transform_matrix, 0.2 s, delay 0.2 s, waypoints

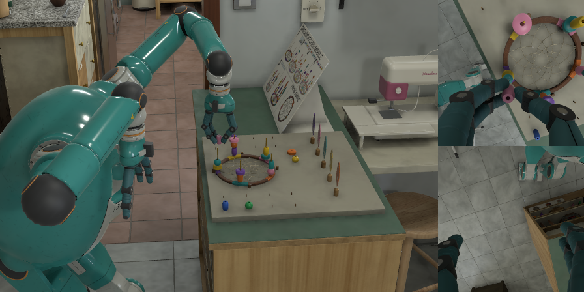R 262 -238 1055, 0 0 -100, 0 100 0, 126, tips 0 -75 146, 12 74 147, -12 74 147. L 373 239 963, 1 0 -100, 98 -19 1, 6, tips 0 11 145, 12 -10 147, -12 -12 146. Base. Camera 659 -1407 1826, -15 87 -47, 99 17 -1
right matrix: -1.000 0.001 -0.001 0.262 0.001 1.000 0.000 -0.238 0.001 0.000 -1.000 1.055; gripper: 0.126; thumb: 0.000 -0.075 0.146; index: 0.012 0.074 0.147; middle: -0.012 0.074 0.147
left matrix: 0.189 0.982 0.009 0.373 0.982 -0.189 0.000 0.239 0.001 0.009 -1.000 0.963; gripper: 0.006; thumb: 0.000 0.011 0.145; index: 0.012 -0.010 0.147; middle: -0.012 -0.012 0.146
base: 0.000 0.000 0.000

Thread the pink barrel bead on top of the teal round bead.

right matrix: -1.000 0.001 0.000 0.262 0.001 1.000 0.001 -0.237 0.000 0.001 -1.000 1.055
left matrix: 0.190 0.982 0.003 0.367 0.982 -0.190 -0.011 0.232 -0.010 0.005 -1.000 0.962; gripper: 0.000; thumb: 0.000 0.005 0.142; index: 0.012 -0.005 0.145; middle: -0.012 -0.008 0.144
